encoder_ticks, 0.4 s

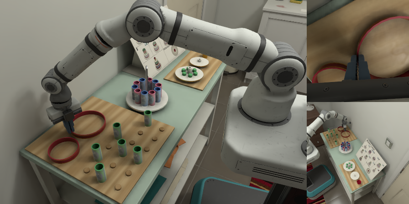R joints -13 66 64 0 50 44, 754 160 786, -1 0 -100, -51 -86 0, 3. Torso joints 530. Base. Camera 238 690 1447, 25 -75 -62, -95 -32 0
1896,2795,2773,2045,2613,2552,3,530,0,0,2048

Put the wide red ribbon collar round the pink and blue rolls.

1896,2778,2780,2045,2622,2551,0,530,0,0,2048
